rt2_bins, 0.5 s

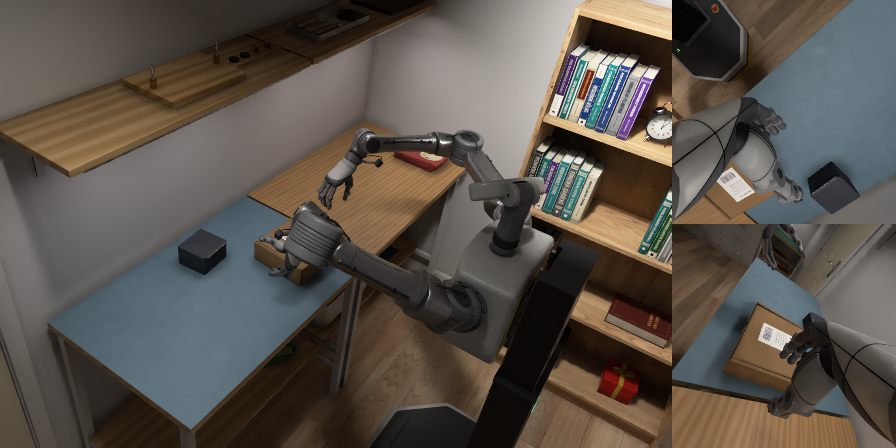R 686 -216 950, 0 1 -100, 27 96 1, 65, tips 12 10 134, 25 92 136, 7 92 136, -11 92 131. L 648 207 991, 87 -2 -50, 50 -1 87, 91, tips 10 3 134, 25 -104 135, 7 -104 135, -12 -105 132. Base. Camera -189 1282 2161, 40 -69 -60, -82 -56 10

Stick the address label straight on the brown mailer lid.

0 107 78 141 127 128 116 62 128 124 128 128 131 128 128 132 128 128 131 128 128 128 128 128 128 128 33 128 128 128 128 128 128 128 128 128 128 128 128 128 128 128
